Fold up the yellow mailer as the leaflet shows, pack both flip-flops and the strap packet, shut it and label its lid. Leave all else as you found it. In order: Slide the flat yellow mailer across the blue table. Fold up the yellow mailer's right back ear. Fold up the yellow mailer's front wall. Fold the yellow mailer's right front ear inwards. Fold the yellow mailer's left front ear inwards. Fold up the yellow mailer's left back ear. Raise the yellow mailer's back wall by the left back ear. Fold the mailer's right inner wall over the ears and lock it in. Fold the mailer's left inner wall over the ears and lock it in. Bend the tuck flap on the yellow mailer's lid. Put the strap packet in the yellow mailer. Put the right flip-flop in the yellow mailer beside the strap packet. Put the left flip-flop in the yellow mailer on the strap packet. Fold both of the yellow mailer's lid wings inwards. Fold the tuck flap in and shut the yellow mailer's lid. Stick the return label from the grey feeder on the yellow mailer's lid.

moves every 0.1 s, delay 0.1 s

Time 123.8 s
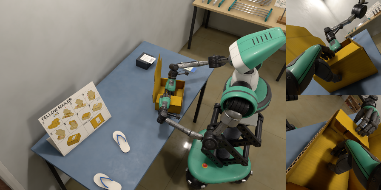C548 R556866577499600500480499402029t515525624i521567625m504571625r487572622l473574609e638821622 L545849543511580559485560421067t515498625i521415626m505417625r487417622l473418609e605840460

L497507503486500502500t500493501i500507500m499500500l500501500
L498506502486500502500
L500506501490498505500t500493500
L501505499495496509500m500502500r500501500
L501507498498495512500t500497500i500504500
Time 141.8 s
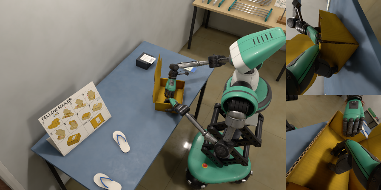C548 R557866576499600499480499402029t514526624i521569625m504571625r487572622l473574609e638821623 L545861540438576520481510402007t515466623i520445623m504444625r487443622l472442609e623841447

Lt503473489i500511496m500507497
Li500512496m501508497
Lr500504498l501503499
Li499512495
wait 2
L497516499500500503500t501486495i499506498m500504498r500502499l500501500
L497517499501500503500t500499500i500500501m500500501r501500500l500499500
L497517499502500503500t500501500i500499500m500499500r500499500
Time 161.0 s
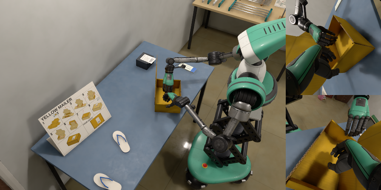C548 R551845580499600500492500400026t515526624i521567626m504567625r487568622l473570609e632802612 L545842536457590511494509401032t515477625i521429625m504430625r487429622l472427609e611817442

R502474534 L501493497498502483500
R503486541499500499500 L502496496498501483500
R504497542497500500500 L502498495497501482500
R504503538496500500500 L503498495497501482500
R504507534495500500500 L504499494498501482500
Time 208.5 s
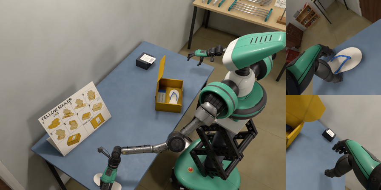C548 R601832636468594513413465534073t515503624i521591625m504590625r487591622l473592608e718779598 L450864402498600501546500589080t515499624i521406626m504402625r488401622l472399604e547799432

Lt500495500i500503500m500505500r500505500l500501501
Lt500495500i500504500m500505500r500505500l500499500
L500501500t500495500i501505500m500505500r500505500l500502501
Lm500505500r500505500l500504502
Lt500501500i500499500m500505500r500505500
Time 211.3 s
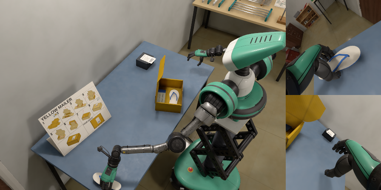C548 R601832636468594513413465534073t515503624i521591625m504590625r487591622l473592608e718779598 L451854403498600500546501589053t516487624i521417625m504420625r488422622l472420609e550799428

L527466525500506500500e530509476
L535472532500507499500e533511479
L538478535500508499500i500506500r500502499e533512485
L540486538501509499500e532514490
L540491539501510499500e531512492
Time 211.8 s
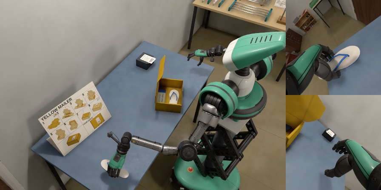C548 R601832636468594513413465534073t515503624i521591625m504590625r487591622l473592608e718779598 L466841418498600500556502583052t516486624i521418625m504420625r488423621l472421609e567805418

L540494540500510499500e529511494
L540495540500510499500e527509496
L540497541501510499500e525507497
L539497541501510500500e522505498
L538498542501511499500e519505498
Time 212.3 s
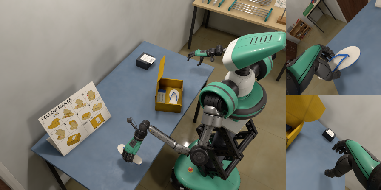C548 R601832636468594513413465534073t515503624i521591625m504590625r487591622l473592608e718779598 L487838440498600500571501571052t516486624i521418625m504421625r488423621l472421609e581809416

L537499543501511499500e515504499
L536500544501510499500e511503500
L536500544500510499500
L535500545500510500500
L534500546501510500500
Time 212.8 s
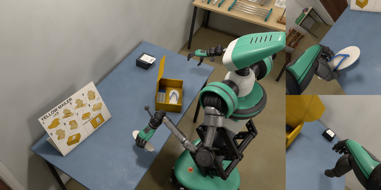C548 R601832636468594513413465534073t515503624i521591625m504590625r488591622l473592608e718779598 L508838465498600500584501555052t516486624i521418625m504421625r488423621l472421609e586811416

L533500546501509499500e493504507
L532500546501509499500e487505510
L531500547500508499500e485509516
L531500547500507499500e484513523
L531498546501507500500
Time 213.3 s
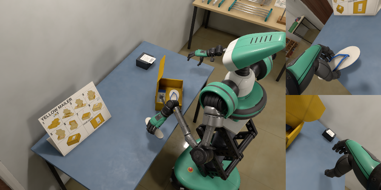C548 R601832636468594513413465534073t515503624i521591625m504590625r487591622l473592608e718779598 L525838490499600500591501542052t516486624i521418625m504421625r488423621l472421609e580815424

L532499543501506500500e506523536
L536498540501506500500e538531549
L540496539500506499500e551529552
L537494541500509499500e535517544
L529495545500513500500e512509535
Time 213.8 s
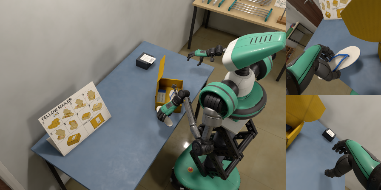C548 R602832636468594513413465534073t515503624i521591625m504590625r487591622l473592608e718779598 L544837512499600500595501530052t516486624i521418625m504421625r488423621l472421609e593827447

L518496548501517500500e497506531
L510496550501519499500
L503494553500518499500
L498493554500517500500
L493494555501514502500
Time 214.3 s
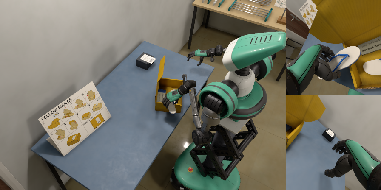C548 R601832636468594513413465534073t515503624i521591625m504590625r487591622l473592608e718779598 L548834538499600500600501499052t516486624i521418625m504421625r488423621l472421609e588829466

L490496555502511504500
L490500554502508505500
L492506552501505504500
L495522543
L498538531e500497510
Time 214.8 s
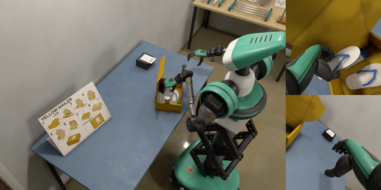C548 R601832636468594513413465534073t515503624i521591625m504590625r488591622l473592608e718779598 L544835564492600501599508486052t516486624i521418625m504421625r488423621l472421609e584825484

L498545516
L497544505
L497538499e497503489
L498530498e489501490
L498523499e485499492
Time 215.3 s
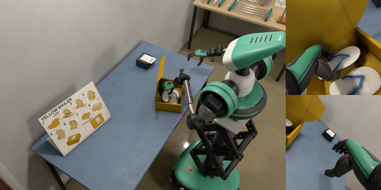C548 R601832636468594513413465534073t515503624i521591625m504590625r487591622l473592608e718779598 L543856570492600501599508486052t516486624i521418625m504421625r488423621l472421609e582826482

L499518500501500500500e485498494
L499510500e490498496
hold
L500501499
hold
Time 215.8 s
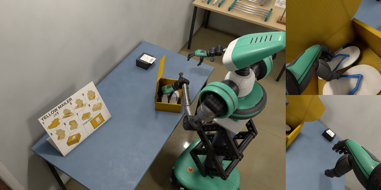C548 R601832636468594513413465534073t515503624i521591625m504590625r487591622l473592608e718779598 L543862570492600502599508487051t516486624i521418625m504421625r488423621l472421609e578825481

Rt500503500i500497500m500498500r500498500l500498501 Lt499491499i500504500m500505499r500501500
Rt500508500i500491500m500492500r500493500l500492501 Lt500497500i500502500m500502500r500501500
Rt500513500i500487500m500488500r500488500l500488501 Lt500501500i500499500m500499500r500499500
Rt500512500i500488500m500488500r500488500l500488500 Lt500501500i500499500l500498500
Rt500511500i500488500m500488500r500488500l500490500 Lt500501500i500498500m500498500r500498500l500497500
Rt500510500i500493500m500490500r500489500l500495500 Lt500502500i500498500m500497500r500497500l500497500
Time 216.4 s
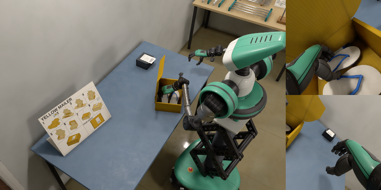C548 R601832636468594513413465534045t515516624i521576625m504577625r488578622l473578609e718779598 L543862570492600502599508487055t516488624i521416625m504420625r488422621l472420609e578825480

Rt500508500i500495500m500495500r500495500l500496500 Lt500506500i500495500m500494500r500493500l500494500
Rt500503500i500497500m500497500r500497500l500496500 Lt499510500i500492500m500489499r500488500l500490499
Rt500499500i500499500 Lt499511500i500494500m500489499
Rt500504499i500497499m500497499 Lt499509500i500498500m500491499
Rt500501500i500499500m500499500 Lt500504500i500502500l500499500
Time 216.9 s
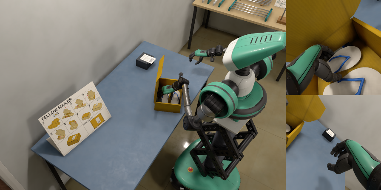C548 R601832636468594513413465534030t515523624i521569625m504569625r488569622l473571609e718779598 L543862570492600502599508487073t515496624i521408625m504409625r488410621l472408608e578825480

Rt500505499i500498500m500499500 L500500500i500502500l500499500
Rt500508498i500496499m500498499
Rt500499500i500501500m500501500 Lt500504499
L500499500m500498500
L503486499
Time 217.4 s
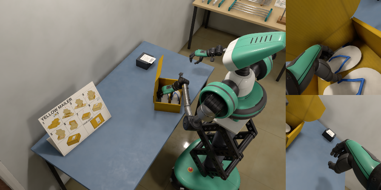C548 R601832636468594513413465534023t515529623i521567625m504568625r488569622l473571609e718779598 L543862570493600502599508487072t515496624i521410625m504407625r488409621l472408608e578825480

L507470498m500499500
L509457498t500501500m500502500
L510451498t500498500m500503500
L511451493499502499500e494497507
L512455485499505499500t500498500m500502500
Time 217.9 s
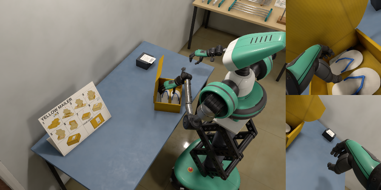C548 R601832636468594513413465534028t515525624i521568625m504569625r488569622l473571609e718779598 L547843569492600502599508486074t515499624i521410625m504408625r488409621l472408608e578824483

L509468471499511498500
L505480460498516496500
L502490454498518496500
L500495456498517496500
L500498472499512498500
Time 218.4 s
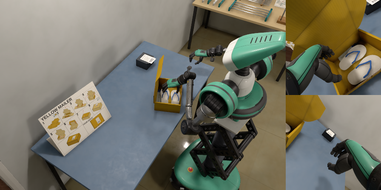C548 R601832635468594513413465534028t515525624i521568625m504569625r488569622l473571609e718779598 L551831549498600501592502460073t515497624i521410625m504410625r488409621l472408608e574826465

L500499490
hold
L500500501
hold
hold
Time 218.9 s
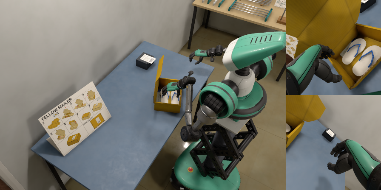C548 R601832636468594513413465534028t515525624i521568625m504569625r488569622l473571609e718779598 L551830546499600501590501456073t515497624i521410625m504410625r488409621l472408608e573826461

B500498502
B498494507
B497488516
B495480525
B494473534
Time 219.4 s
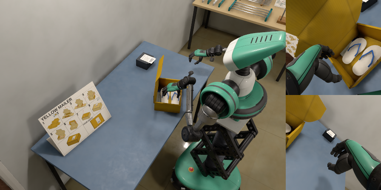C548 R600832636467594512412465531028t515525624i521568625m504569625r488569622l473571609e717779604 L552831545499600501591501459073t515497624i521410625m504410625r488409621l472408608e579826461

B492468541
B491463548
B490459553
B490455558
B490453561
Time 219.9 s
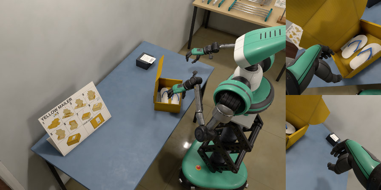C548 R593832639466594506408465516028t515525624i521568625m504569625r488569622l473571609e714779628 L562830541499600501597501475073t515497624i521410625m504410625r488409621l472408608e604826463

B490451562
B490452562
B490453561
B490455558
B490458554
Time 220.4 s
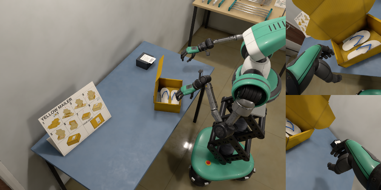C548 R584832641465594498406465495028t515525624i521568625m504569625r488569622l473571609e704779657 L575830539499600500600501497073t515497624i521410625m504410625r488409621l472408608e633826472

B491462549
B492467543
B494473535
B495480527
L499500498 B496486518
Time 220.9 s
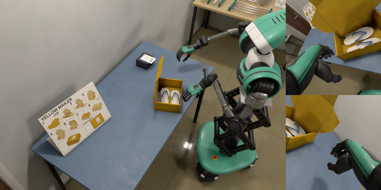C548 R576832641466594492409465479028t515525624i521568625m504569625r488569622l473571609e694779675 L585830539498600500599502514073t515497624i521410625m504410625r488409621l472408608e651826481

B498493509
hold
hold
hold
hold
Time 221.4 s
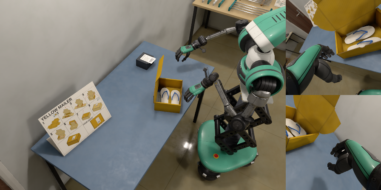C548 R575832640466594492409465478028t515525624i521568625m504569625r488569622l473571609e692779677 L586830539499600500599501516073t515497624i521410625m504410625r488409621l472408608e653826482

hold
hold
hold
hold
R494486499494503496500 L488487487506503500500t500494500i500504500m500504500r500505500l500504501
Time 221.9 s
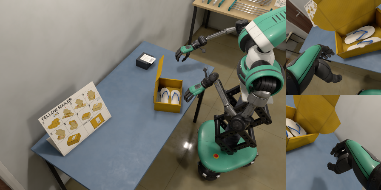C548 R576832641466594492409465478028t515525624i521568625m504569625r488569622l473571609e692779677 L586830539499600500599501516073t515497624i521410625m504410625r488409621l472408608e653826482

R489472499487506492500 L476473474512505499500t500488500i500509500m500510500r500510500l500509501
R485465498484507491500 L469468468515507499500t500486500i500512500m500512500r500513500l500512500
R484468497484506491500 L467470469516507499500t500487500i500512500m500512500r500512500l500509499
R483470496484506491500 L465471471516507499500t500490500i500512500m500512500r500512500l500509499
R481473497484506490500 L463473474516507499500t500499501i500501500m500503501r500505500l500505500
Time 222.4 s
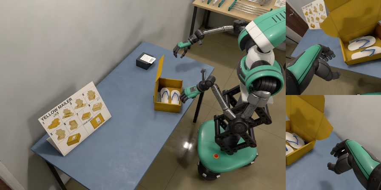C548 R569816639479593470403477496028t515525624i521568625m504569625r488569622l473571609e684781676 L571815525502597526600497504039t515480624i521426625m504426625r488426621l473423609e649823478

R478475496484507490500 L460476477516507500500t500497500i500502500m500501500r500505500l500506500
R475477495484507491500 L457479480517506500500t500501500i500503500m500502500r500501500l500502500
R470479493485507491500 L454482483516506499500t500495500i500506500m500505500r500502500l500502500
R464482491485506491500 L451486487514506499500t500498500i500501500m500501500l500501500
R456487488487505493500 L449491493512505500500t501492499i500503499m500502499
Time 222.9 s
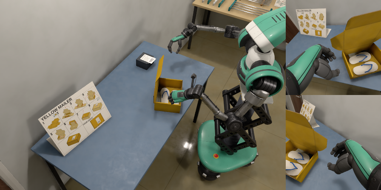C548 R557805635489584448401494511028t515525624i521568625m504569625r488569622l473571609e664789669 L551804516507587549600496492032t515477624i521431626m504430625r488431621l473428609e633816480

R451494486491504495500 L449495498510504500500t500499500i500501500m500501500
R453505486496503497500 L449497502507502500500t500496499i500504499m500502499
R461514489 L450500506504501500500t500501500i500500501m500501500
R478512494 L458509513i500499500
R493505499 L470516518
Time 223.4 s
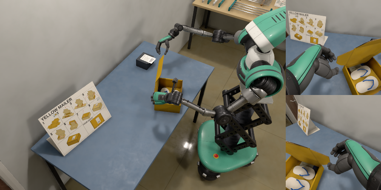C548 R534806628493578438401504515028t515525624i521569625m504569625r488569622l473571609e643790656 L524802515511578561599497485026t515473624i521433625m504432625r488431621l473429609e616803484

L485513514
R502500502500500501500 L496505506
L500501501499499501500
R500500500
L503500499t500499500i500502500m500502500r500502500l500503500
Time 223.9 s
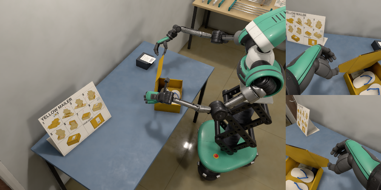C548 R534807628492578438401503516028t515525624i521569625m504569625r488569622l473571609e644790656 L517806520510579561599498486028t515474624i521432625m504432625r488431621l473429609e614801486

L516496492498500499500t500497500i500504500m500504500r500504500l500505500
L531493485496500499500m500504500r500504500l500505500
L543498490493501498500t500497500i500504500m500504500r500504500l500505500
L549509501489502496500t500497500i500504500m500504500r500504500l500505500
L547520513486503495500i500504500m500504500r500504500l500505500
